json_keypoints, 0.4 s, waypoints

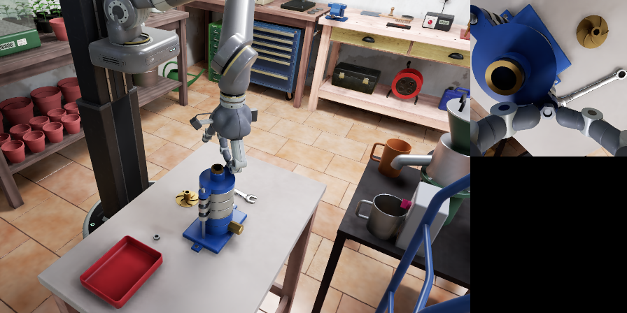R 595 -296 184, 0 0 -100, -71 70 0, 16, tips 0 -21 157, 30 121 161, 0 18 160, -30 122 159. Camera 890 -948 713, -32 75 -58, 90 42 5
{"arm": {"points": [595.1, -296.5, 304.1, 607.7, -308.8, 184.1, 582.4, -283.9, 184.1], "thumb": [0.0, -20.9, 157.4], "index": [30.3, 120.8, 160.6], "middle": [0.0, 17.9, 159.6], "ring": [-30.3, 122.0, 159.5]}}

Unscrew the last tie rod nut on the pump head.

{"arm": {"points": [595.2, -295.7, 304.2, 603.8, -307.7, 184.2, 586.5, -283.7, 184.2], "thumb": [0.0, -18.9, 157.4], "index": [30.3, 124.9, 157.2], "middle": [0.0, 12.0, 159.1], "ring": [-30.3, 124.8, 156.6]}}
